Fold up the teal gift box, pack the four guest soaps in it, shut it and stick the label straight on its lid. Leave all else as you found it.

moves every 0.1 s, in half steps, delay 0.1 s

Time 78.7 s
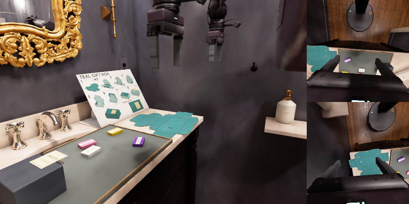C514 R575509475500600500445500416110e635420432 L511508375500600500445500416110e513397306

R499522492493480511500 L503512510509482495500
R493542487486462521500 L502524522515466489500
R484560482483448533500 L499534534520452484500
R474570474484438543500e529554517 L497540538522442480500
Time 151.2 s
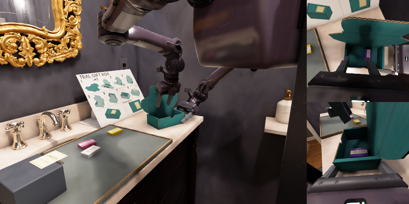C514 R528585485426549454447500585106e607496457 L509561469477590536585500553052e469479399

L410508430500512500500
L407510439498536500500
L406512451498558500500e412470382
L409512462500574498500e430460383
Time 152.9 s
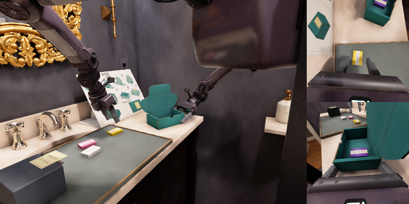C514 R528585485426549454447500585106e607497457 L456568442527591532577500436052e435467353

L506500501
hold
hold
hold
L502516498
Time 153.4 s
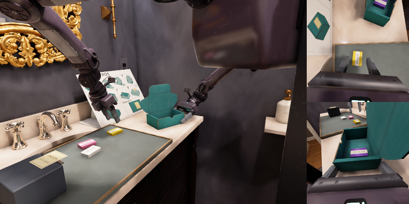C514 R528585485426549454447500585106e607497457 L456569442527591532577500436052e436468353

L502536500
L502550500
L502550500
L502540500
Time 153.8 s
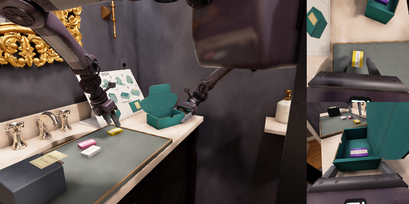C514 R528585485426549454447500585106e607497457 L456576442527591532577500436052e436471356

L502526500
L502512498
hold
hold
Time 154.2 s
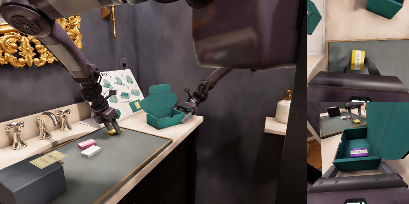C514 R528585485426549454447500585106e607497457 L456582443527591532577500436052e437474358

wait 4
L500496500
hold
L502498498
hold
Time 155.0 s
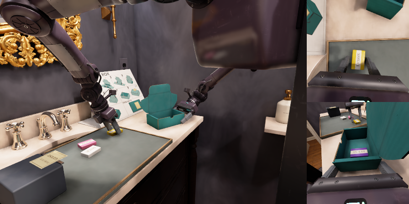C514 R528585485426549454447500585106e607497457 L456582443527591532577500436052e437474358

L502498498500500500484
hold
hold
hold
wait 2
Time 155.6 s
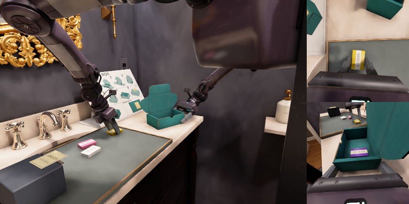C514 R528585485426549454447500585106e607497457 L456582443527591532577500436039e437474358

L500494498
L502466498e498478500
L508434501500496500500
L533424509500472500500
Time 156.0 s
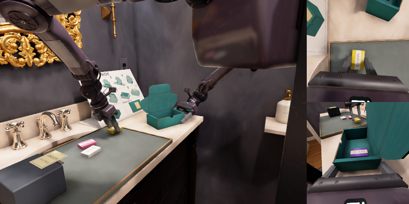C514 R528585485426549454447500585106e607496457 L456577443527591533577500436039e437472357

L563434518500444500500
L586454526500424502500
L596474529500414500500
L598484531500412500500
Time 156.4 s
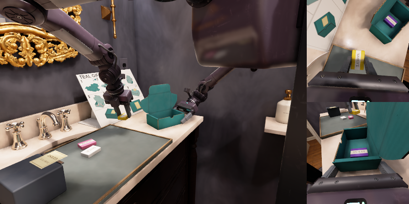C514 R528585485426549454447500585106e607496457 L470565447510591541597500476039e436469355

L594486531500416500500
L591488538500426500500
L590490550500438500500
L587490562502456500500
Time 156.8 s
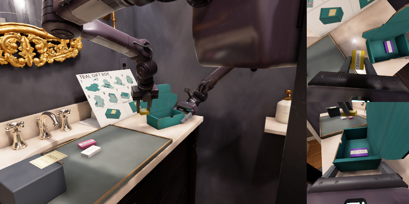C514 R528585485426549454447500585106e607496457 L493562458484591539592500539039e451476383

L582494570500474500500
L566518566500484500500
L551548557502490500500
L527580535502494500500
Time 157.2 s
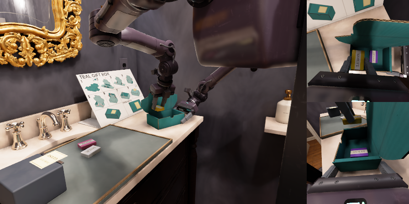C514 R528585485426549454447500585106e607496457 L508567472478591536585500552039e471481399

L505598514
L494582501
L494546497
L496518496
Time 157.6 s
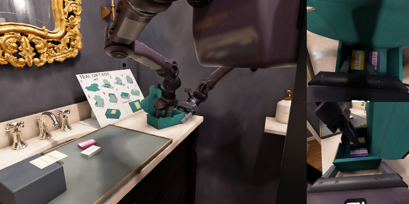C514 R528585485426549454447500585106e607496457 L509583475477591536585500553039e476489400

hold
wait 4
L498500496
hold
L498498496
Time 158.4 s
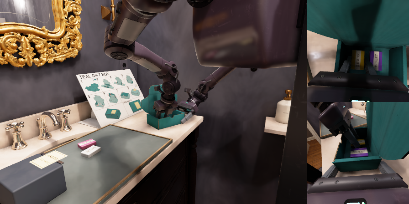C514 R528585485426549454447500585106e607496457 L509584475477591536585500553039e476489400

hold
hold
L498498498500500500513
hold
hold
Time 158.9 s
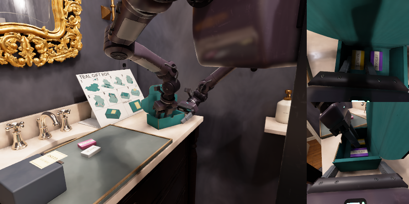C514 R528585485426549454447500585106e607496457 L508584475477591536585500553046e476489400

hold
L500496496
L503470492
L503436490
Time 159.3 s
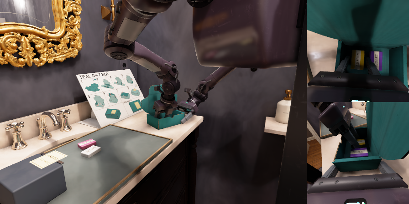C514 R528585485426549454447500585106e607496457 L509583474477591536585500553052e476489400

L499410484
L496396478
L470422455
L438460432
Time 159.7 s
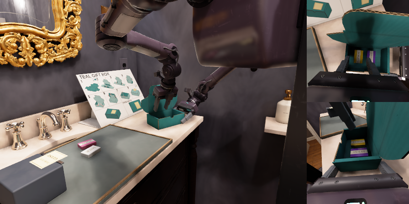C514 R528585485426549454447500585106e607496457 L508564471478590537585499553052e470482399

L417490420500504500500
L409504418500510500500
L411510422498526500500
L410510430498542500500
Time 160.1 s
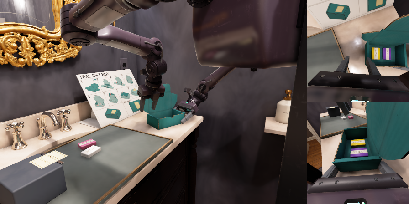C514 R528585485426549454447500585106e607496457 L491562454480590538588500548052e452479384

L410510434500554500500
L410510434500560500500
L408508433500564500500
L407508435500566500500
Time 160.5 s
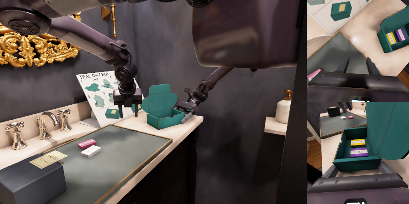C514 R528585485426549454447500585106e607496457 L471564440496591542600500508052e437474354

L408510433500566500500
L410510434500564500500
L410510434500564500500
L412508434500564500500
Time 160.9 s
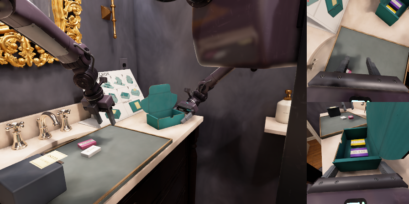C514 R528585485426549454447500585106e607497457 L450567425517591539592500460052e434470332

L425508441500556500500
L442504455500542500500
L468502473500524500500
L493500489500510502500
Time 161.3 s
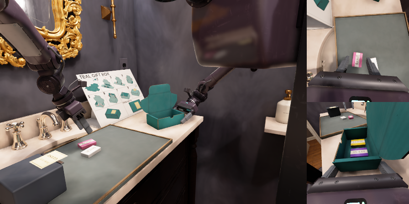C514 R528585485426549454447500585106e607497457 L434568414530590530572500430052e434468329

hold
hold
hold
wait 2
L506498501
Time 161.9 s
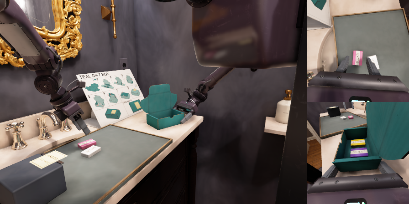C514 R528585485426549454447500585106e607496457 L434568413530591530570500428052e434468329

hold
hold
L502502500
L504518500
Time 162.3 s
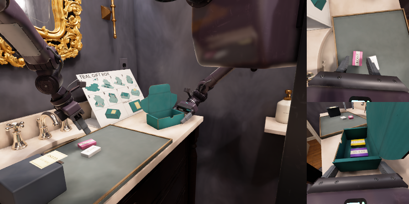C514 R528585485426549454447500585106e607496457 L435569414530591530570500428052e434468329

L504534498
L504546498
L504550500e499514532
L504542502
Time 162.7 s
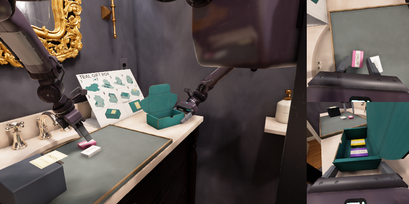C514 R528585485426549454447500585106e607496457 L435577414530591529570500428052e434471332

L502526502
L502512498500498500500
hold
hold
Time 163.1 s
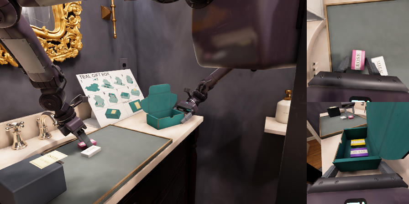C514 R528585485426549454447500585106e607497457 L435583414530591530570500429052e434472336

hold
hold
L502498498500500500484
hold
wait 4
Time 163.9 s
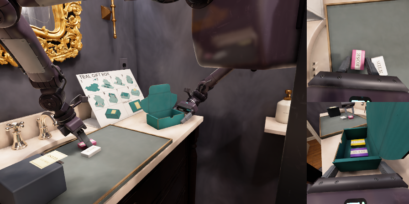C514 R528585485426549454447500585106e607497457 L435582414530591530570500429040e434472336

L504492500
L504462500
L508432503500498500500
L532426521500482500500
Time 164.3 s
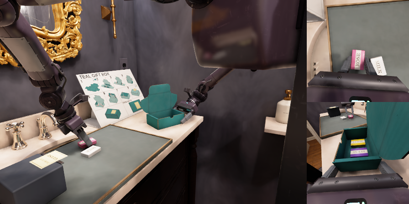C514 R528585485426549454447500585106e607497457 L435579414530591530570500429039e434471334

L563436542500464500500
L583458556500450500500
L593478565500444500500
L596490567500442500500
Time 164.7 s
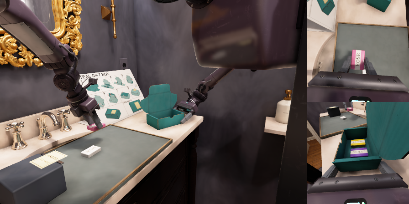C514 R528585485426549454447500585106e607497457 L446566422522591536585500448039e434469330

L597492565500442500500e501516576
L597490563500442500500e507516597
L595488563500442500500e516520612
L593490561500442500500e533526627
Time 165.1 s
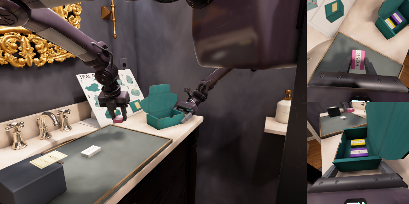C514 R528585485426549454447500585106e607497457 L467564437505591542599500489039e435472345

L593490561502442500500e548528635
L593490565502448500500e566526638
L592492567500456500500e582524634
L592492569500468500500e592518619
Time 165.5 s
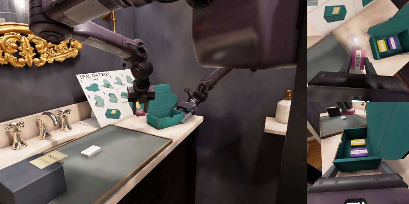C514 R528585485426549454447500585106e607497457 L489562453486591540594500534039e449479380

L592494571500480500500
L590494572500486500500
L588496572500488500500
L584508572502490500500
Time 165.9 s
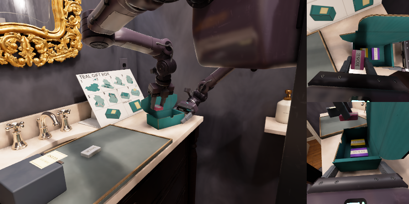C514 R528585485426549454447500585106e607496457 L507562468480591537588500547039e465481396

L574528565502492500500
L542564542
L510592519502498498500
L494576503
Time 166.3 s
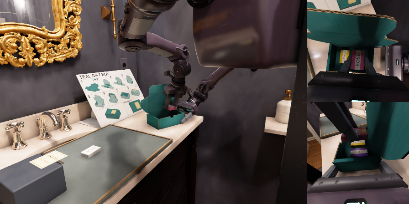C514 R528585485426549454447500585106e607496457 L522572482477591535585501553039e488487406

L494542497
L496516496
hold
hold
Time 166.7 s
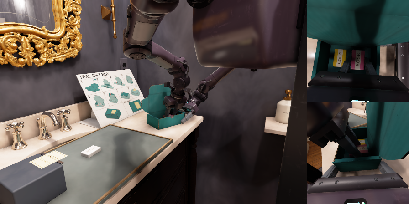C514 R528585485426549454447500585106e607496457 L521581483478591536585500553039e489490405

hold
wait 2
L495498493
hold
hold
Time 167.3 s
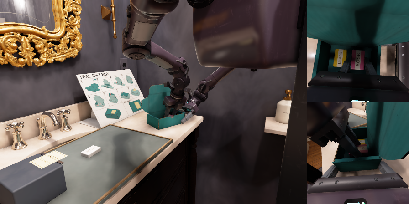C514 R528585485426549454447500585106e607496457 L521581482478591536585500553039e489490405

hold
L498498498500500500513
hold
hold
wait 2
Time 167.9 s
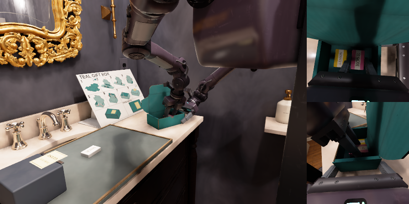C514 R528585485426549454447500585106e607496457 L521581482478591536585500553052e488490405

hold
L500490496
L503460492
L501428484
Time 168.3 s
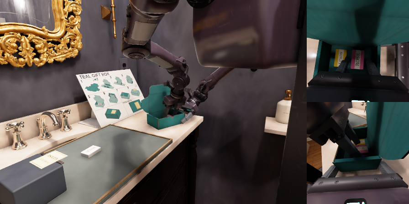C514 R528585485426549454447500585106e607496457 L521577482478591536585500553052e487488405

L491410471
L472414459
L443450443
L418486426
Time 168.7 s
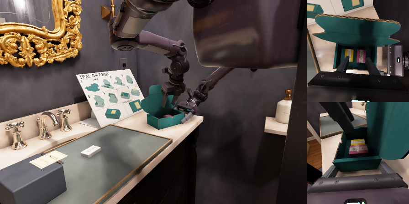C514 R528585485426549454447500585106e607496457 L517561476478590537585499553052e479483404

L407502421e409494442
L407506421e412490434
L411506422498506500500
L415506420498516500500
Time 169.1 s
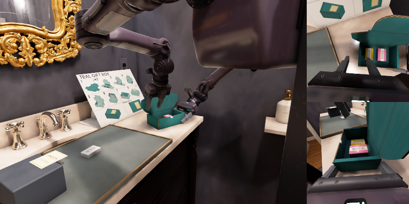C514 R528585485426549454447500585106e608496457 L495562457479591537586500551052e454481386

L417508416500528500500
L421510415500538500500
L423510413500544500500
L423508415500546500500
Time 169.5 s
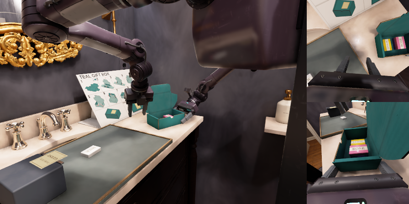C514 R528585485426549454447500585106e608497457 L478564439489591541596500527052e437477357

L423508413500548500500
L425510413500548500500
L425510413500548500500
L423510413500548502500
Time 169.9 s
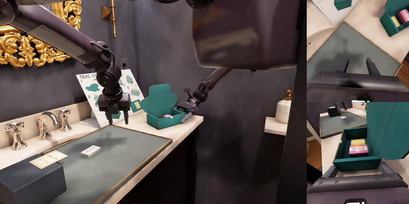C514 R528585485426549454447500585106e607497457 L461566420504591542600499491052e435471326

L423508413500548502500
L429508417500548500500
L442508431500540500500
L458506448500528500500
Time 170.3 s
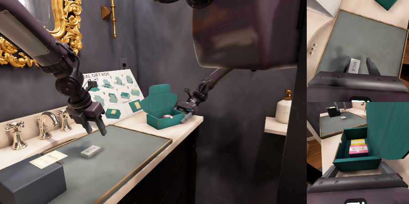C514 R528585485426549454447500585106e607497457 L447568404516590539592500462052e438467312

L480502472500514500500
hold
hold
hold
